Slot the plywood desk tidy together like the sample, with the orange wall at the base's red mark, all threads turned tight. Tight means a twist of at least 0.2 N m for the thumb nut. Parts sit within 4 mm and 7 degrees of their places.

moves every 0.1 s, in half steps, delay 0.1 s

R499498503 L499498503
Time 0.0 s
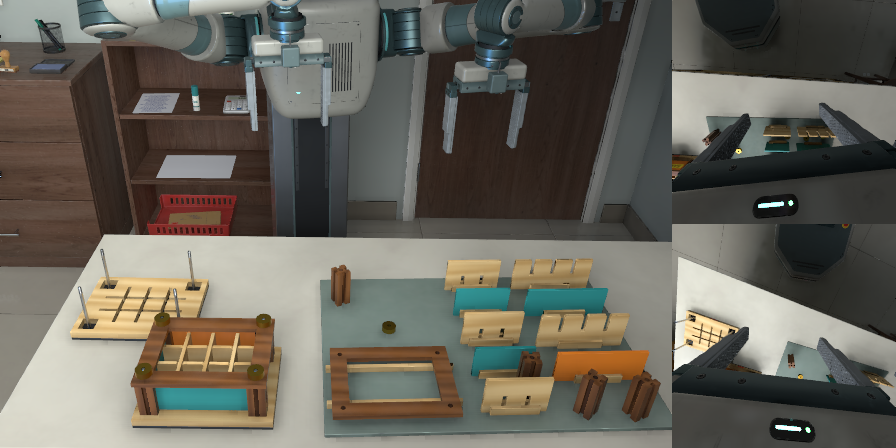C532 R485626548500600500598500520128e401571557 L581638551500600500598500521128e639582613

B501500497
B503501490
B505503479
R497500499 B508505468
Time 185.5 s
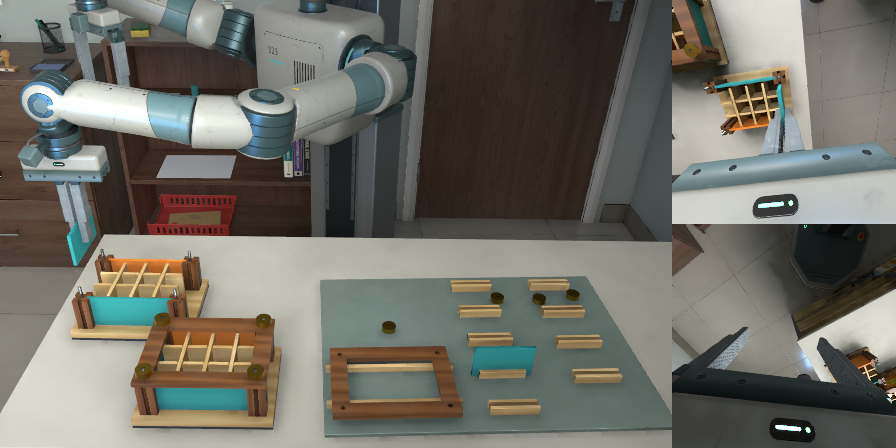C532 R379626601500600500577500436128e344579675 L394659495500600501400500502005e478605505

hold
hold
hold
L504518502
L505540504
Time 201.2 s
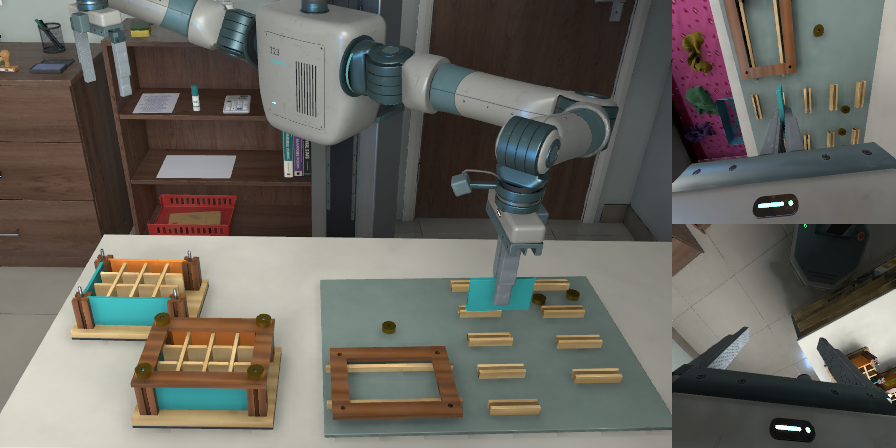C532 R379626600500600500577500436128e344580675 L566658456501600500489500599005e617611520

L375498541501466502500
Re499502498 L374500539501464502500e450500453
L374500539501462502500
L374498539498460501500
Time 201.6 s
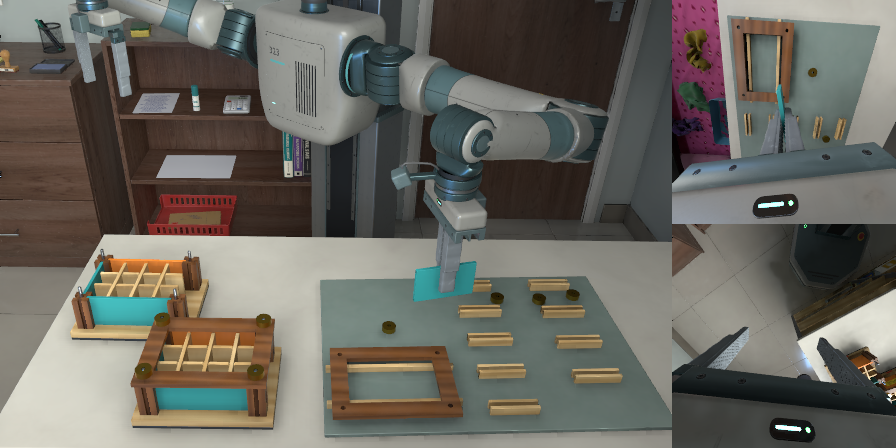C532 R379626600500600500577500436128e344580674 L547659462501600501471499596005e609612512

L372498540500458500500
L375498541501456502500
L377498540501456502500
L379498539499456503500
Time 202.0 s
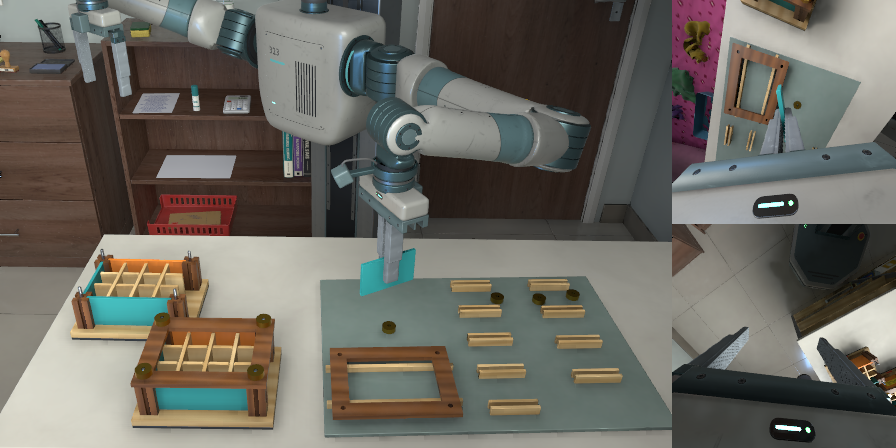C532 R379626600500600500577500436128e344580674 L521659469501600501444500583005e596612503

L380500538498456501500
L380498538500456500500
Re499502498 L380498538500456500500e399494454
L377498537501456502500
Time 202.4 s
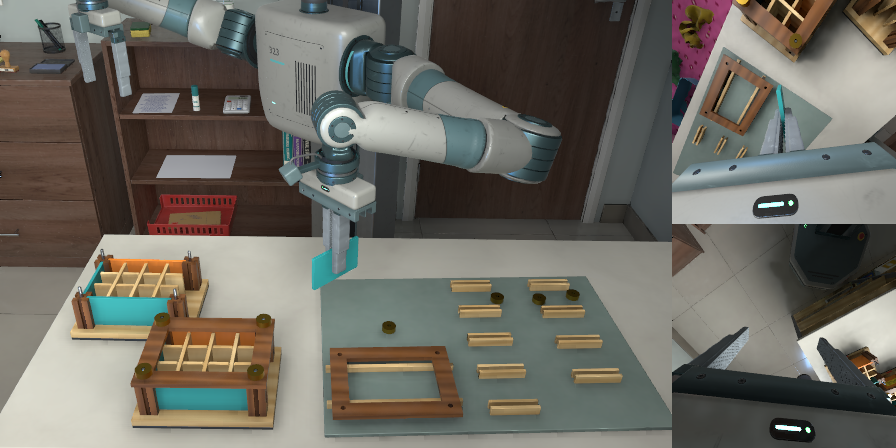C532 R379626600500600500577500436128e344580675 L502659475501600500427500568005e580612494

L377500537499456503500
L377498537499456503500
L377498540500456500500
L377498540500458500500
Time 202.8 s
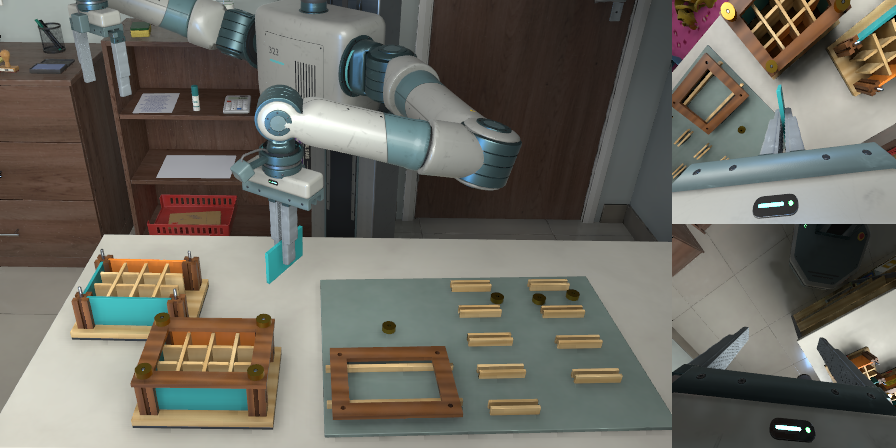C532 R379626600500600500577500436128e344580675 L481659481500600501411500546005e560611488

L376500538500460500500
L376500538498462501500e379494490
L376500538499462503500e376490496
L380498538499466503500
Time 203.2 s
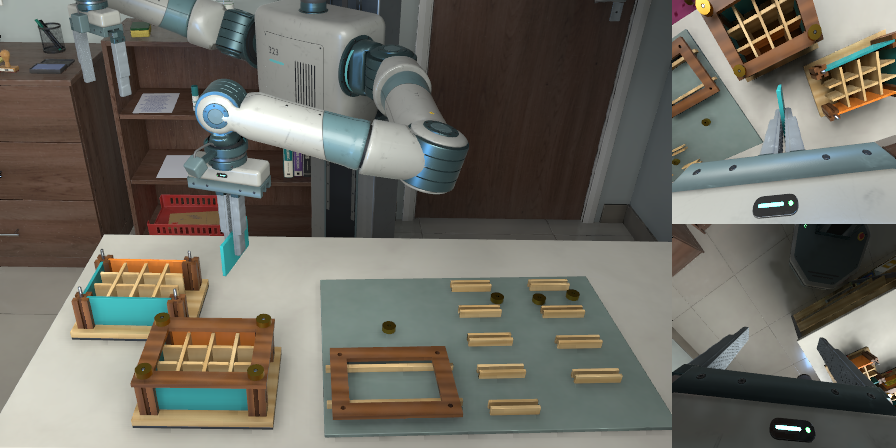C532 R379626600500600500577500436128e344580675 L458659488501600501403500522005e538610486

L388498535499470503500
L412498528498476501500
L440498520498484501500
L470498512
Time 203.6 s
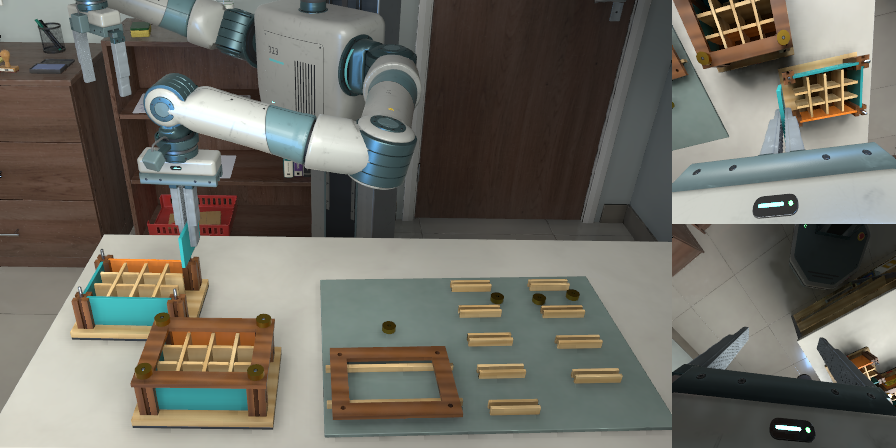C532 R379626601500600500577500436128e344580675 L439659494500600500400500505005e521609487

L489498505
hold
hold
hold
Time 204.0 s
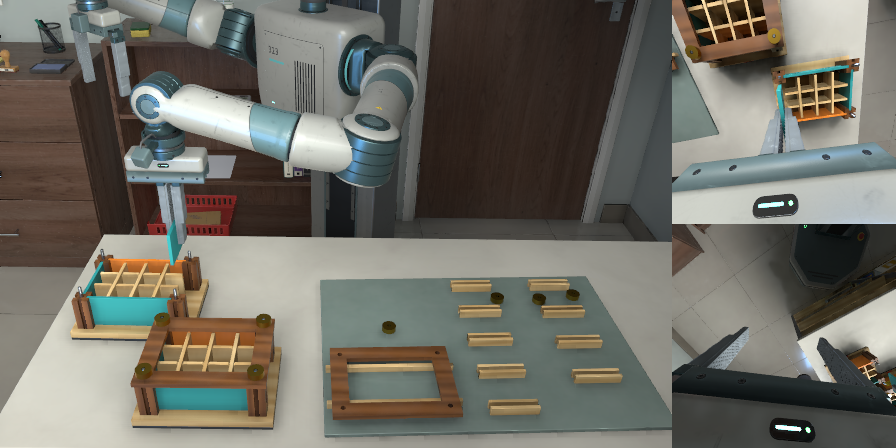C532 R379626601500600500577500436128e344580675 L436659495500600500400500503005e520609487

hold
hold
L504498500
L507498500
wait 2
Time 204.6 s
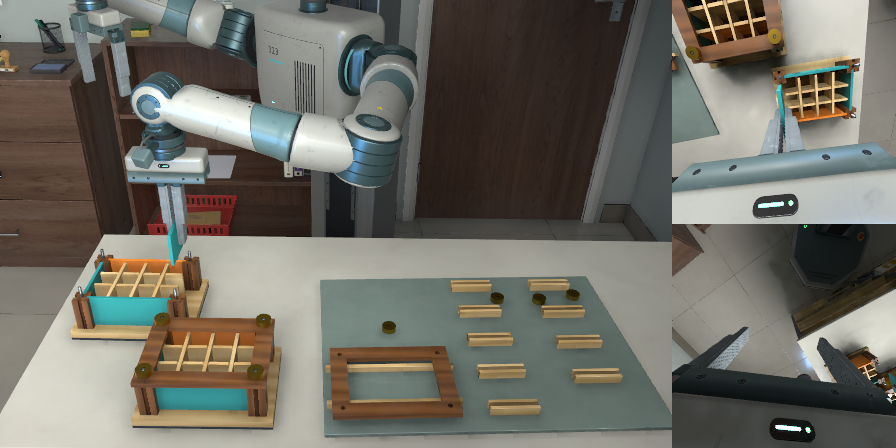C532 R379626601500600500577500436128e344580675 L437659495500600500400500503005e520609487

hold
L501520502500498500500
L501542502502498499500
L501562502
L502566499
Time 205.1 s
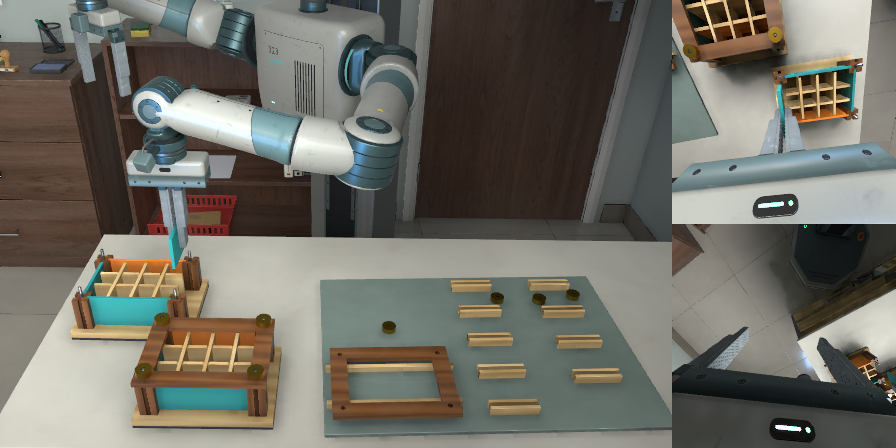C532 R379626601500600500577500436128e344580675 L437665495500600501400500502005e520613487

L503560501
L501548502
L501530502499500503500
L501518502
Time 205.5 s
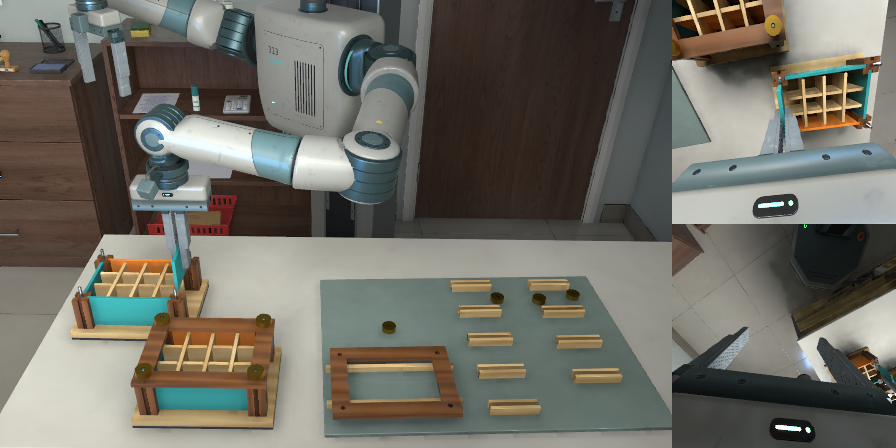C532 R379626601500600500577500436128e344580675 L437674495500600501400500502005e521618487

L503510501
L503508501
hold
hold
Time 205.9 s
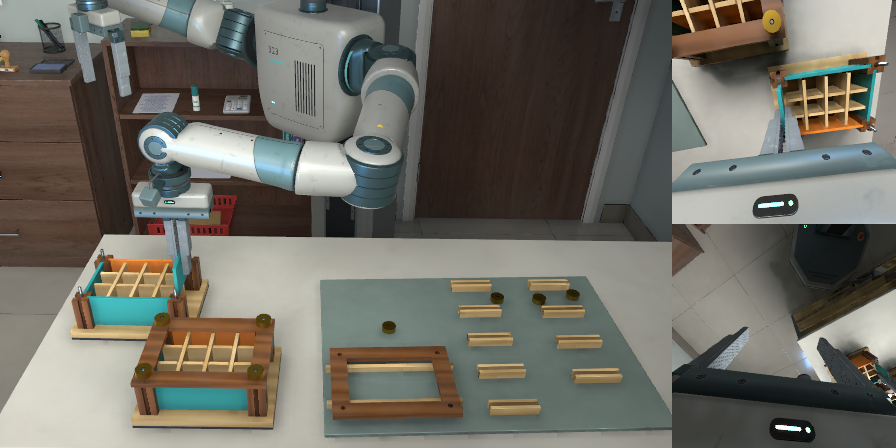C532 R379626601500600500577500436128e344580675 L437677495499600501400499502005e522619487

hold
L503518501
L503538501
L503556501
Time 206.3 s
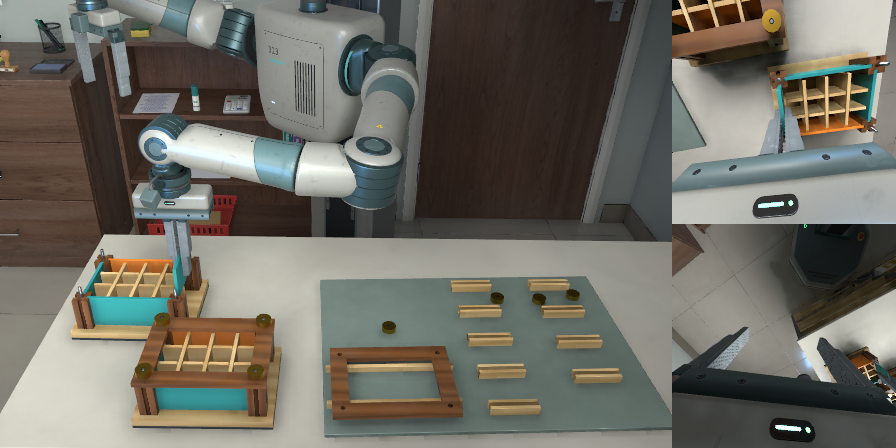C532 R379626601500600500577500436128e344580675 L437678495499600501400499502005e522620487

L503564501
L503558501
L503548501
L503532501
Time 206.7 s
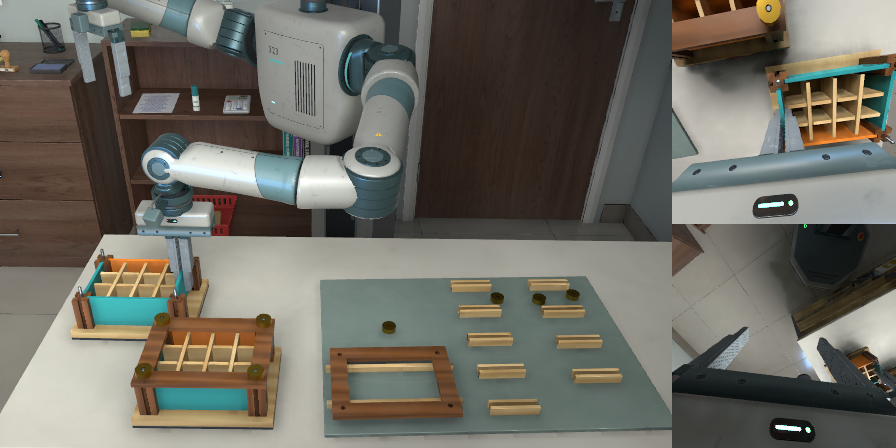C532 R379626601500600500577500436128e344580675 L437688495499600501400499502005e522625488

L503522501
hold
hold
hold
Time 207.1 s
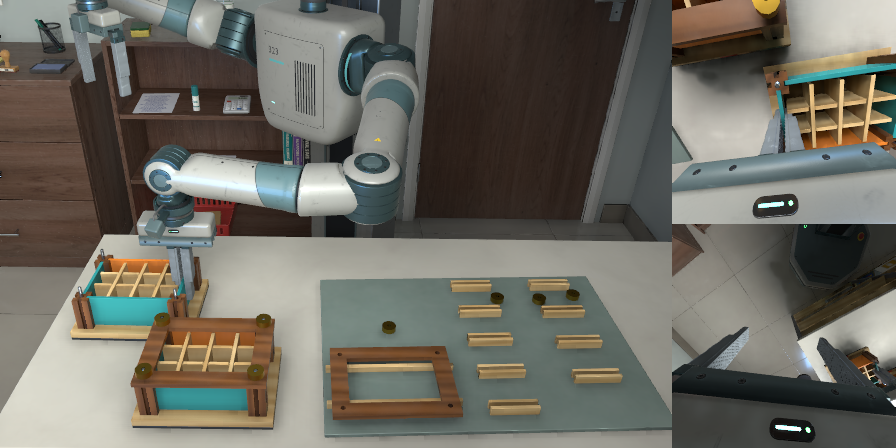C532 R379626601500600500577500436128e344580675 L437691495499600501400499502005e522627488

hold
L503498501
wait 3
L501498502500500500513
hold
hold
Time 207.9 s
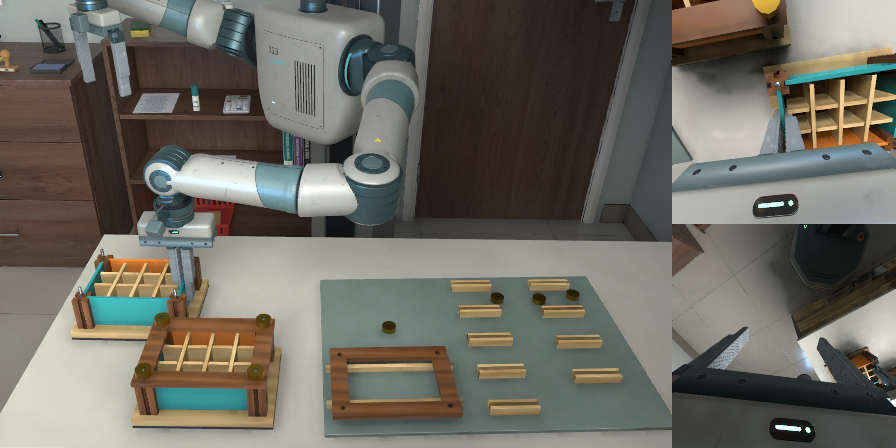C532 R379626601500600500577500436128e344580675 L437691495499600501400499502018e522627488

hold
L503490501
L503468501
L503440501
L501408502
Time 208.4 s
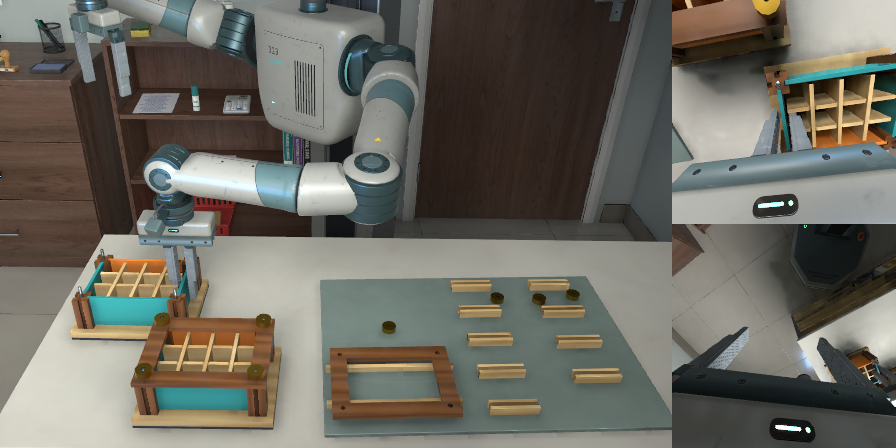C532 R379626600500600500577500436128e344580675 L437688495499600501400499502018e522624488

L513398494
L539414476
L569442456500498500500
L591472438
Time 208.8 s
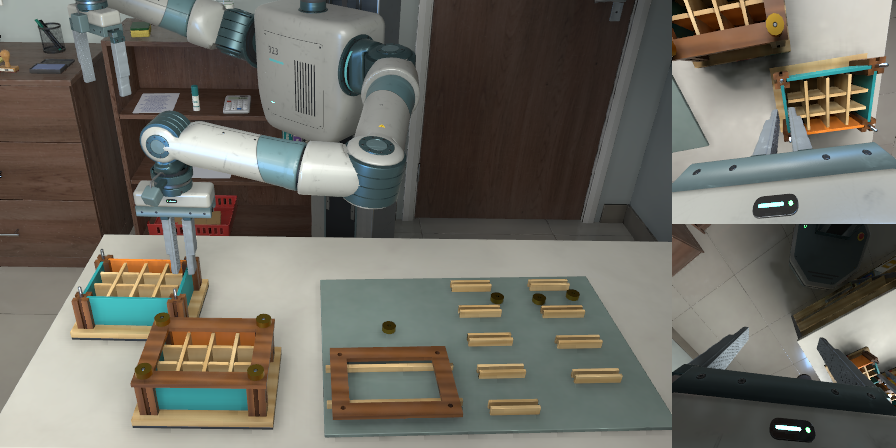C532 R379626601500600500577500436128e344580675 L441673492499600500400499502018e527617486

L601488431502498499526
L606498428502498499500
L606500428499496498500
L606500428
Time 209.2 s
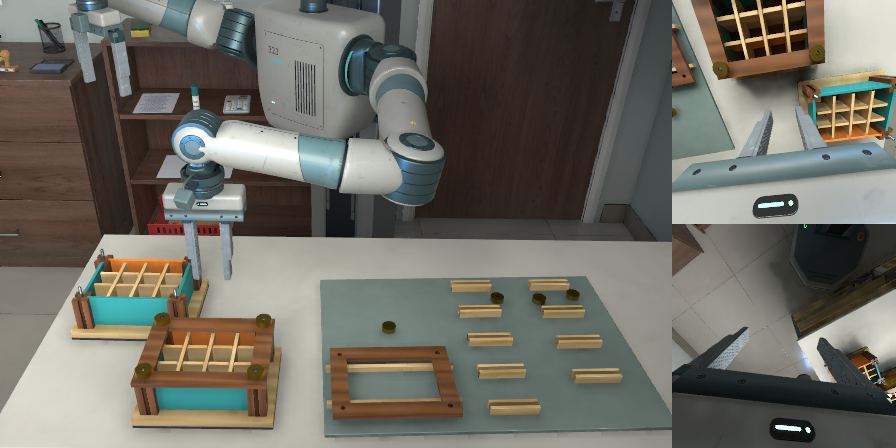C532 R379626600500600500577500436128e344580675 L458670480499600501400499500044e545617486

L606502428
L606508428500498500500
L604514429500496500500e579498515
L603520430
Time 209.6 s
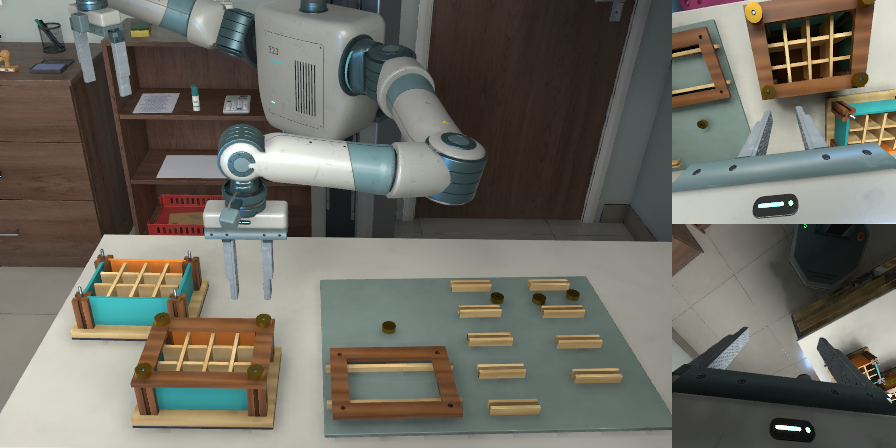C532 R379626601500600500577500436128e344580675 L477672467499600501400499499044e560617488

L604524432
L602532433499498498500
L600538434
L594542436497498499500
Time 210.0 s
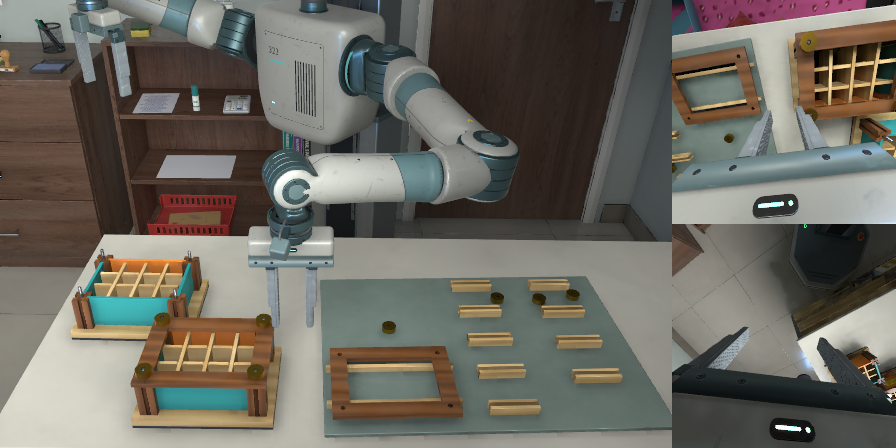C532 R379626600500600500577500436128e344580675 L497678453500600501400500497044e572618491

L582540443498498501500
L564534459
L543522474
L520510488
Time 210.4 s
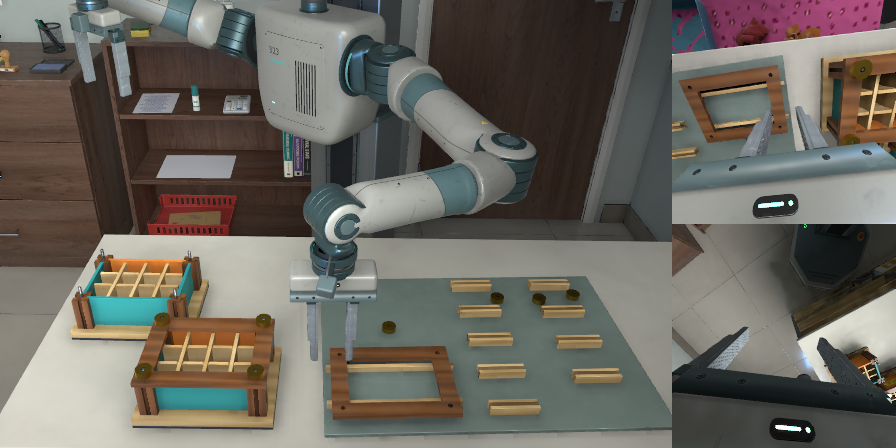C532 R379626600500600500577500436128e344580675 L509684444499600501400499496044e579620494

hold
hold
hold
hold
hold
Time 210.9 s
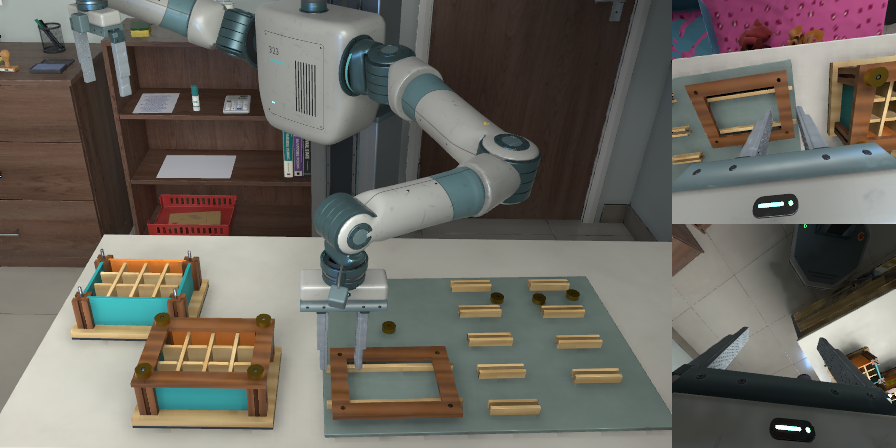C532 R379626600500600500577500436128e344580675 L510685443499600501400499496044e579620494

L498496504
hold
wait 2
L499514503
L500530504499500498500
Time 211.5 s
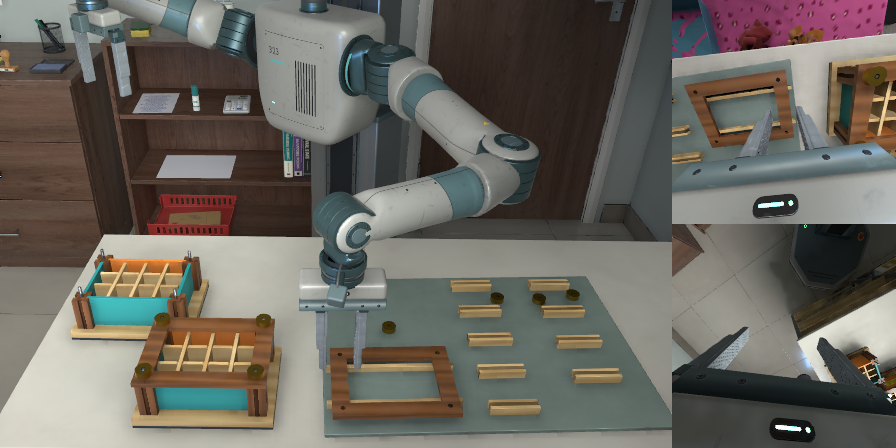C532 R379626600500600500577500436128e344580675 L510685443499600501400499496044e579620494

L500546504
L502550503
L501548502
L501538502
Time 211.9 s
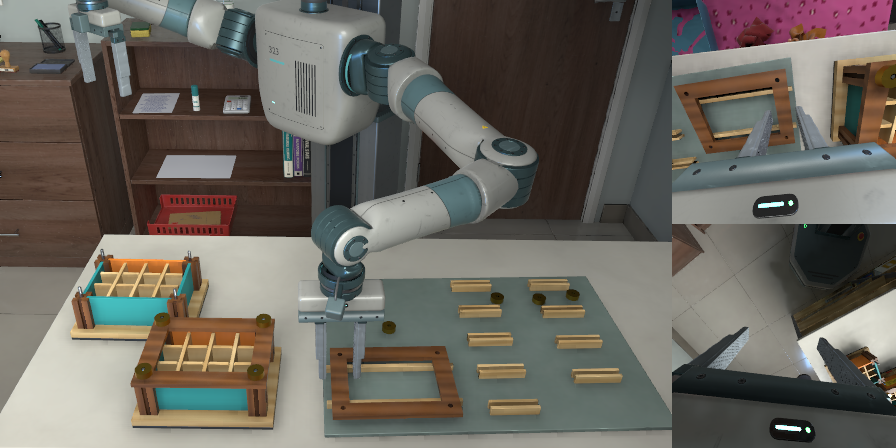C532 R379626600500600500577500436128e344580675 L510694444500600500400500496044e578623494

L499524503
hold
hold
L501498502498500501460
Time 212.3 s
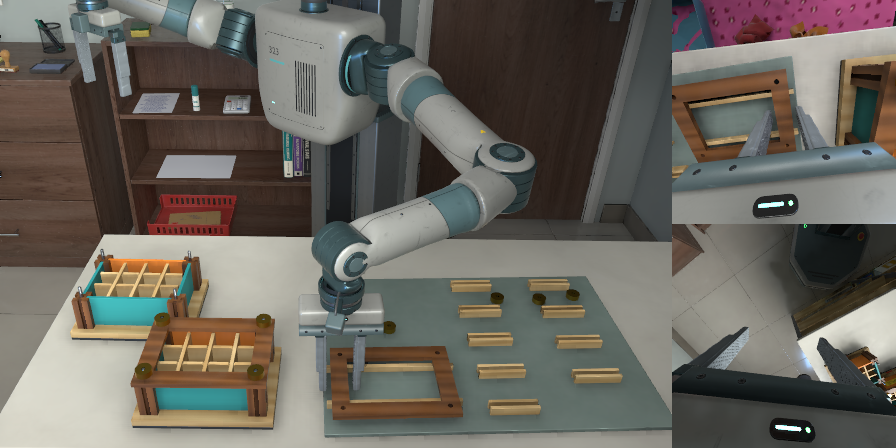C532 R379626600500600500577500436128e344580675 L510697444500600500400500496044e578624494

L501498502498500501460
L501498502500500500461
hold
hold
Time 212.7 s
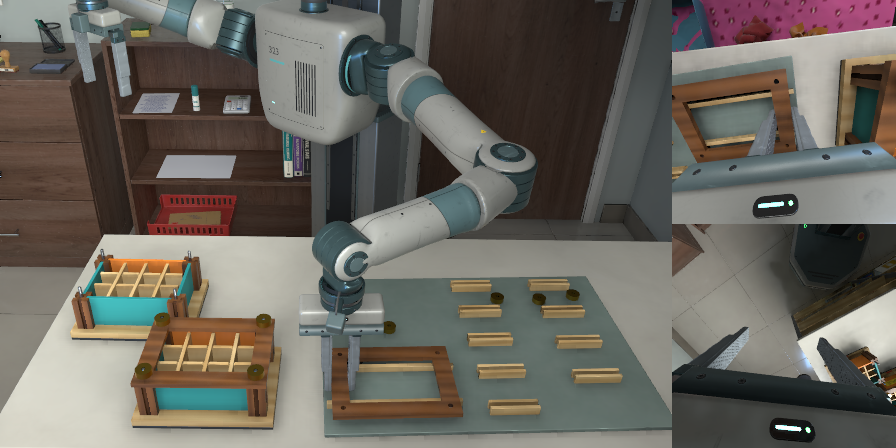C532 R379626600500600500577500436128e344580675 L510697444500600500400500496027e578624494

hold
L501472502
L501442502
L499404503e498466497
L496384505e495458496
